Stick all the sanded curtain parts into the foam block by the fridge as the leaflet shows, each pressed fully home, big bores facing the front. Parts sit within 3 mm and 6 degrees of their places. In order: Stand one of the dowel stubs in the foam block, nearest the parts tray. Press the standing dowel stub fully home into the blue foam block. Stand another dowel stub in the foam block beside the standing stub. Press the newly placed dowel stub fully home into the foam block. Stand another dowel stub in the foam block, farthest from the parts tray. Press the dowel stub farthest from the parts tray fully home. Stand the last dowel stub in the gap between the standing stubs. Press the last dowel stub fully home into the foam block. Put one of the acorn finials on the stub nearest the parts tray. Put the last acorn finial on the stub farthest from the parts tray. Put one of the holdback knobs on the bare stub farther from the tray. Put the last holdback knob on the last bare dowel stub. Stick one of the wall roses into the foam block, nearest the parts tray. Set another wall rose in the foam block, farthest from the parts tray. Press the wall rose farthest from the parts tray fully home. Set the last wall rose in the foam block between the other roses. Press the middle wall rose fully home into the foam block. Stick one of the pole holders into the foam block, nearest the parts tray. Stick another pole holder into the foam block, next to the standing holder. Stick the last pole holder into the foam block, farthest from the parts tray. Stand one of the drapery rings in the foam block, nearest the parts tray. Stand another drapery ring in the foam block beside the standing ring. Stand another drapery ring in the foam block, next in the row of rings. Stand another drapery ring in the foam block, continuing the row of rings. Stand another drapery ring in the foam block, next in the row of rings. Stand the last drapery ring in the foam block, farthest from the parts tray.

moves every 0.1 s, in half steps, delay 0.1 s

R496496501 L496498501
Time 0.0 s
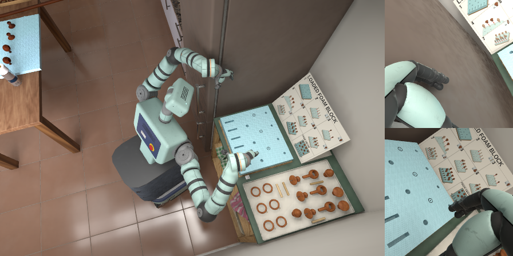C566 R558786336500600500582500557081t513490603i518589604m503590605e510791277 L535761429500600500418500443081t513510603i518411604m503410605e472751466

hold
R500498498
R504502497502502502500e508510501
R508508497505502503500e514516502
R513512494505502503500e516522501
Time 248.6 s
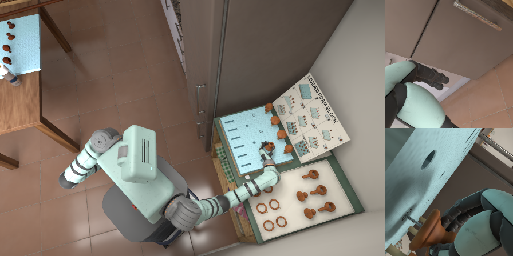C566 R599823367561525575422501563023t512521605i520556606m505556605e528817288 L384883386492594532426516435081t513510603i518411604m503410605e345792314

hold
R498500500
hold
hold
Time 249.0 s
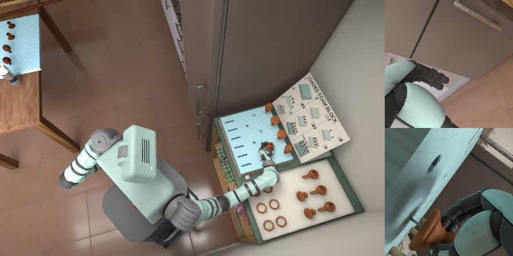C566 R599824367561525575422501563023t512521605i520556606m505556605e528817288 L384883386492594532426516435081t513510603i518411604m503410605e345792314

hold
hold
R500504498502500500500t501508498i500496499m500496499
R500512498502500502500t501514496i499494498m500493497
R500514500504500504500t502520494i499491497m500491496
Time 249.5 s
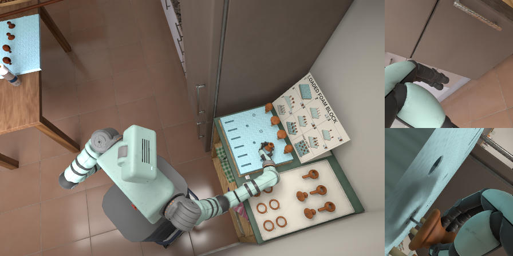C566 R599825367561525575422501563023t512521605i520556606m505556605e527817288 L384883386492594532426516435081t513510603i518411604m503410605e345792314

R500514500i499491497
R500514500502500502500
R502514500
R502516500t503520493i499491497m499491496
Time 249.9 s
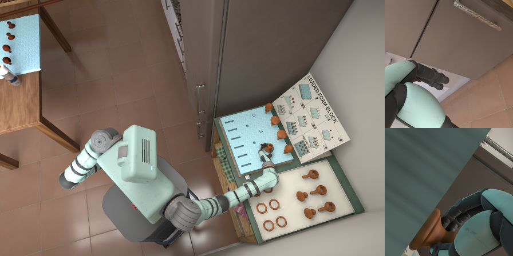C566 R600828367561524576422498563021t512522604i520555605m506555605e527817288 L384883386492594532426516435081t513510603i518411604m503410605e345792314

R504520500t504522492i499489496m499490496
R504518500t506525491i499487496m499489496
Rt506526490
hold
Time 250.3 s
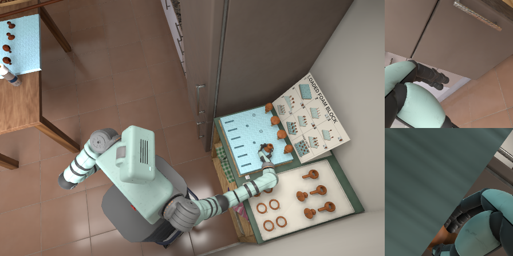C566 R599829367561523576422497563020t509523604i518556605m506553604e528817289 L383883386492594532426516435081t513510603i518411604m503410605e345792314

Ri500486496m499490496
R504512502
R502500500t506524491i500487496m499491496
R500486500t506523492
R500486500
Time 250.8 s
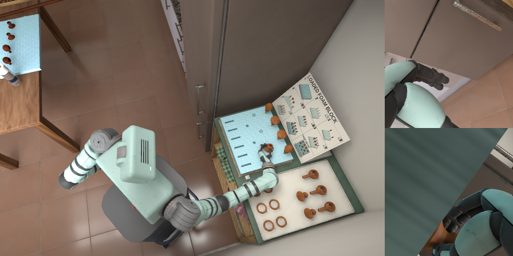C566 R599829367561524576422497563020t510523604i519556605m505554604e527817289 L383883386492594532426516435081t513510603i518411604m503410605e345792314

Rt503522492i499489497
R500490500i499489497m499490496
hold
Rt501516495i500492498m499493497
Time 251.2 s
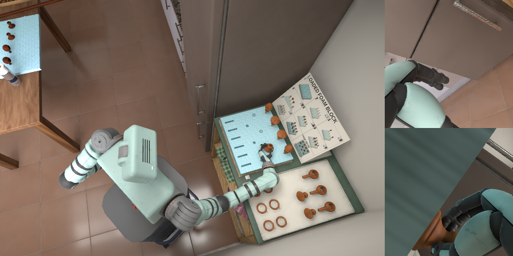C566 R600829367561525576422498563020t511523604i519556605m506555604e527817288 L384883386492594532426516435081t513510603i518411604m503410605e345792314

R500494500t500505499i500497499m500497499
R498496500t500499500i500501500m499500500
R498498500t500499500m500501500
Rt500499500i500502500m499502500
R500498500500500502500t500498500i500502500m500502500
Rt500494500i500506500m500506500
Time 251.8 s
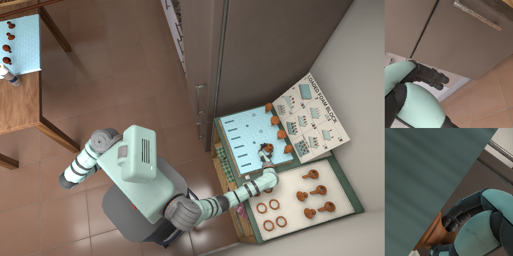C566 R600829367561525576422498563024t511521604i519558605m506557605e527817288 L384883386492594532426516435081t513510603i518411604m503410605e345792314

Rt501488500i500511500m500512500
Rt501491500i500509500m500509500
Ri501505500
hold
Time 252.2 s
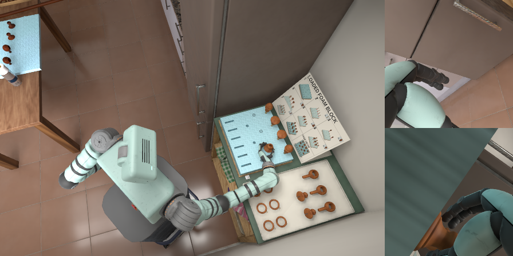C566 R600829367560525576422497563044t512511604i519567605m506567605e527817288 L384883386492594532426516435081t513510603i518411604m503410605e345792314

R498498498
hold
hold
R500486500
R500470500
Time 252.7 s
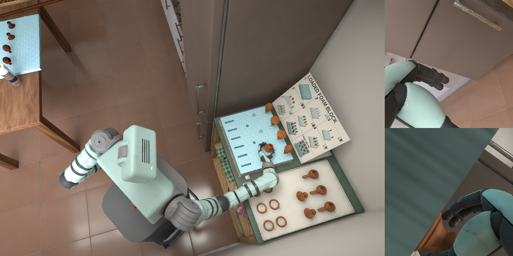C566 R600829367560525576422497563046t512510604i520569605m506568605e527817288 L384883386492594532426516435081t513510603i518411604m503410605e345792314

R500450498
R501436494500504500500
R498452478496522502500
R496476461494542503500
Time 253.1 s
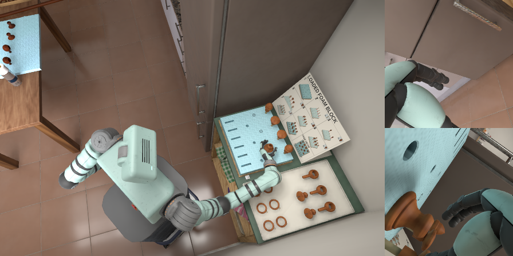C566 R600818365563526573425498566046t512510604i520569605m506568605e528817286 L384883386492594532426516435081t513510603i518411604m503410605e345792314

R496488453493552505500e454532457
R497492451493554505500e465526448
R494494453493554505500e465520463
R496496453495554508500e463518484
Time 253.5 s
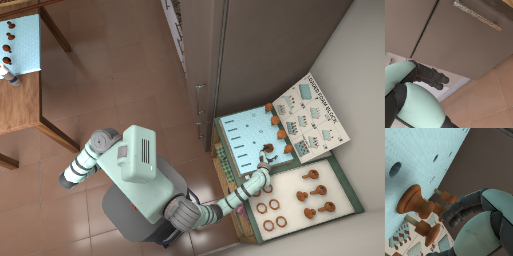C566 R600816354585533541456500590046t512510604i520569605m506568605e520823278 L384883386492594532426516435081t513510603i518411604m503410605e345792314

R500496454495554510500e462514502
R500496454495556510500e464510515
R501498452495556510500e468508521
R501498452497556510500e475506526
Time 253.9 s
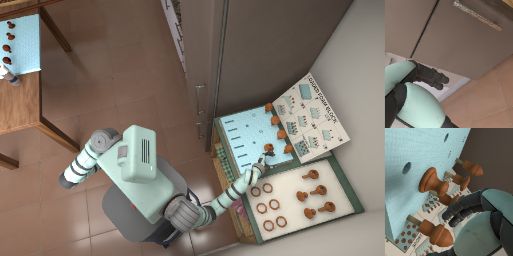C566 R600816342592540503496501600046t512510604i520569605m506568605e512826277 L384883386492594532426516435081t513510603i518411604m503410605e345792314

R503498452497556510500e487502527
R505498452497558512500e498496524
R505498452499558512500e508492523
R505498452501556512500e516492522
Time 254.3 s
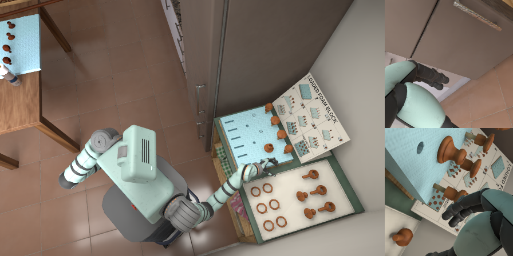C566 R600816331581547465538503593046t512510604i520569605m506568605e509827281 L384883386492594532426516435081t513510603i518411604m503410605e345792314

R505500450501556512500e522490520
R505500450503558510500e528486519
R505498450503556510500e532484519
R507498450503556510500e534482519
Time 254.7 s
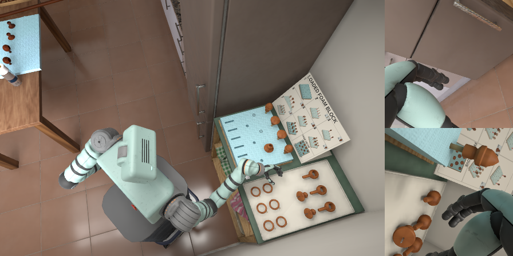C566 R600816319556554437572505569046t512510604i520569605m506568605e513825285 L384883386492594532426516435081t513510603i518411604m503410605e345792314

R507498448505556511500e536480519
R507498446507556509500e537478518
R507498446507556509500e532478523
R507496446507556509500e523478536
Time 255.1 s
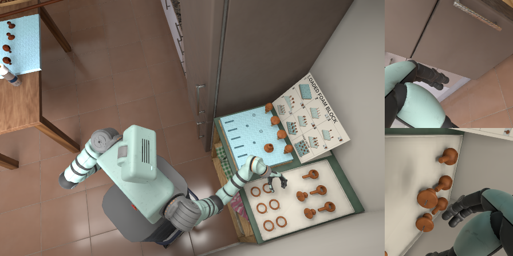C566 R601816306522560423594507533046t512510604i520569605m506568605e521821288 L384883386492594532426516435081t513510603i518411604m503410605e345792314

R507498446507556507500e518476542
R505498446508556505500e520474540
R505498444510556505500
R505498442510554503500
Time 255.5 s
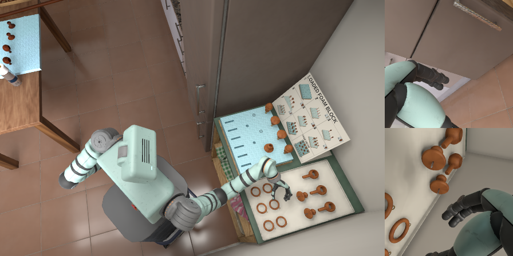C566 R601816294487566426599510491046t512510604i520569605m506568605e525816296 L384883386492594532426516435081t513510603i518411604m503410605e345792314

R503498444508554503500
R503500444510554501500
R503502446510552499500
R503504450508546501500
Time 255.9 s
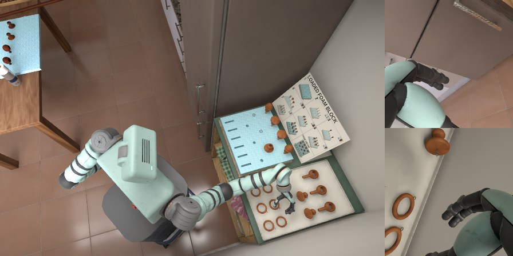C566 R601817282459571443587512452046t512510604i520569605m506568605e532809302 L384883386492594532426516435081t513510603i518411604m503410605e345792314

R501502470504528500500
R499498492502508500500
hold
hold
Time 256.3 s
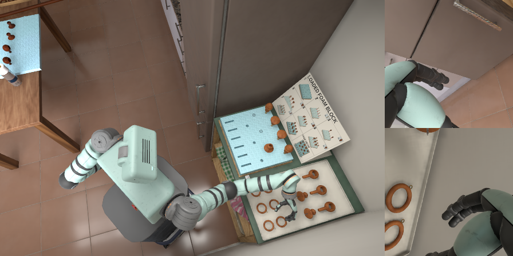C566 R601817277450573453577513438046t512510604i520569605m506568605e536804303 L384883386492594532426516435081t513510603i518411604m503410605e345792314

hold
B505493506
B513482515
B522471524
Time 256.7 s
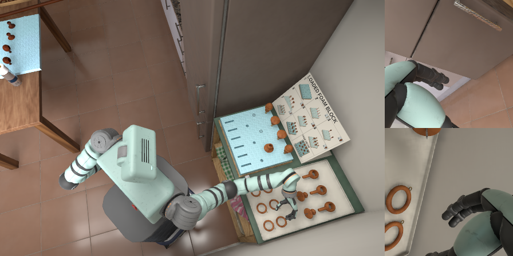C566 R603816279451573452578513439046t512510604i520569605m506568605e538804304 L384883385492594532427516434081t513510603i518411604m503410605e346792313

B529463531
B533458535
B533457536
B531460534
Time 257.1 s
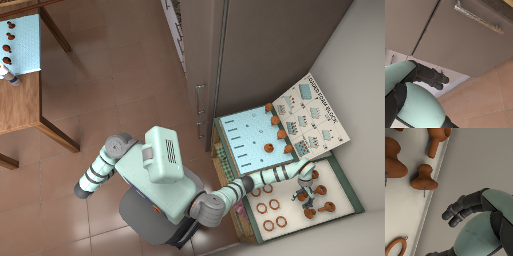C566 R628818293455573448584514447046t512510604i520569605m506568605e557804310 L399883377488594531434516427081t513510603i518411604m503410605e365792303

B525467528
B517477519
B508489509
hold
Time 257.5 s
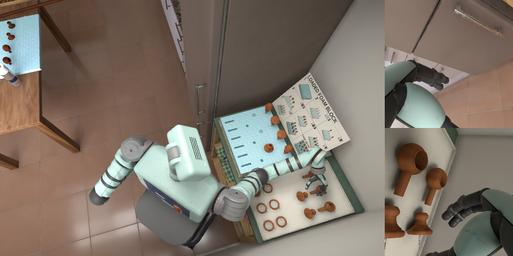C566 R645818306459572445587514453046t512510604i520569605m506568605e574804319 L410883373485594530439515422081t513510603i518411604m503410605e383792295

hold
hold
hold
hold
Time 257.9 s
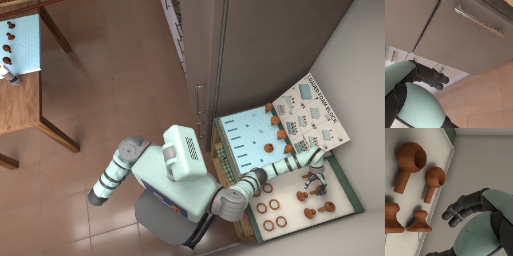C566 R643817306459573445587513453046t512510604i520569605m506568605e575804319 L409883373486594530439516422081t513510603i518411604m503410605e384792294

hold
hold
hold
hold
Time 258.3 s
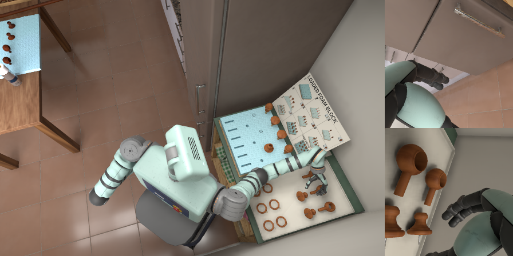C566 R644817306459573445587514453046t512510604i520569605m506568605e575804319 L410883373486594530439516422081t513510603i518411604m503410605e384792294

R505500476504522499500
R511504453507542498500
R514508444507550496500
R513508441508554494500
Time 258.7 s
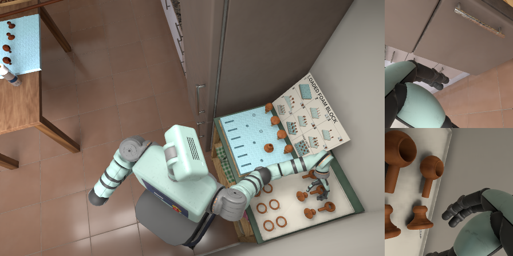C566 R645818300450575457576515436046t512510604i520569605m506568605e578801319 L409883373486594530439516422081t513510603i518411604m503410605e384792294

R511512441509554492500
R509516440507554491500
R507526440505554491500
R505536445505550491500
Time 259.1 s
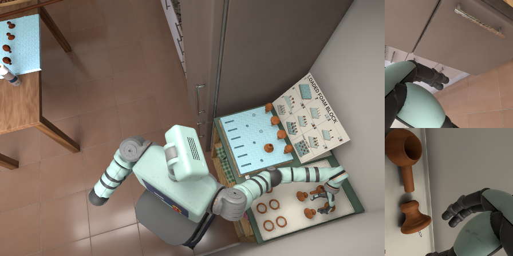C566 R647823287441579485543516411046t512510604i520569605m506568605e588793316 L409883373486594530439516422081t513510603i518411604m503410605e384792294

R505542460504536493500
R502542478501520496500
R501524490501508498500
R499504498
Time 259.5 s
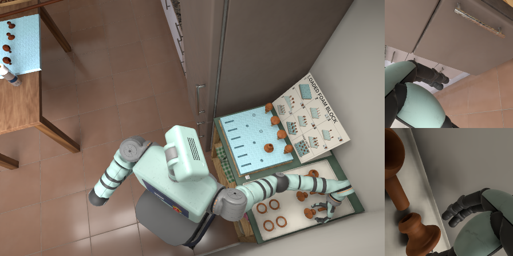C566 R648833280442581501521517404046t512510604i520569605m506568605e594790310 L409883372486594530439516422081t513510603i518411604m503410605e384792294

hold
hold
hold
hold
R499516504
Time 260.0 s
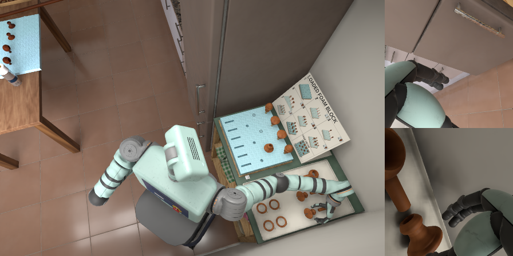C566 R648833280442582501521517404046t512510604i520569605m506568605e594790309 L409883373486594530439516422081t513510603i518411604m503410605e384792294

R500534506499500498500
R498536506
R498530506
R499516504
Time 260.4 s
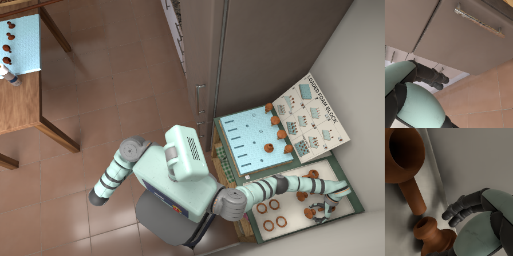C566 R648839281443582501521516404046t512510604i520569605m506568605e594792308 L409883373486594530439516422081t513510603i518411604m503410605e384792294

hold
hold
hold
hold
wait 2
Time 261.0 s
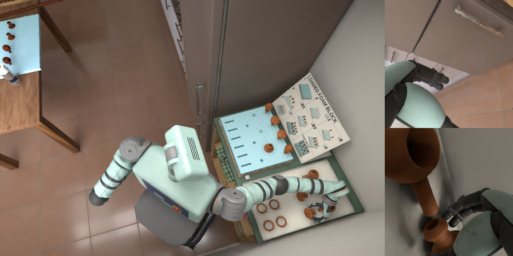C566 R648842282443582501522516404046t512510604i520569605m506568605e594792307 L409883373486594530439516422081t513510603i518411604m503410605e384792294

hold
Rt501506500i500495500m500495500
hold
Ri500495500m500495500
Rt500504500i500495500m500496500
Rt500504500i500495500m500496500
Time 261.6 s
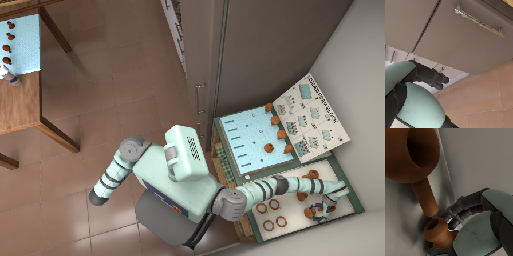C566 R648842282443582501522516404036t513515604i520563605m506563605e594792307 L409883373486594530439516422081t513510603i518411604m503410605e384792294

Rt500504500i500495500m500496500
Rt500504500i500495500m500496500
Rt500504500i500495500m500496500
Rt500504500i500495500m500496500
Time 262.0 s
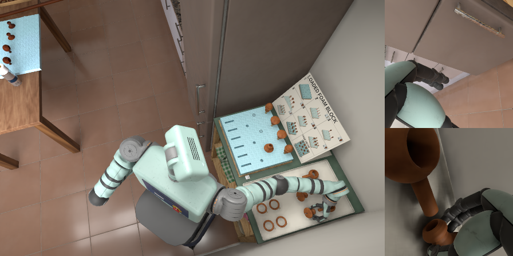C566 R648842282443582501522516404026t513519604i520557605m506558605e594792307 L409883373486594530439516422081t513510603i518411604m503410605e384792294

Rt499500500i500499500m499500500
Rt500504499i499498499m499499499
Rt501509498i499497499m500497499
R498492501
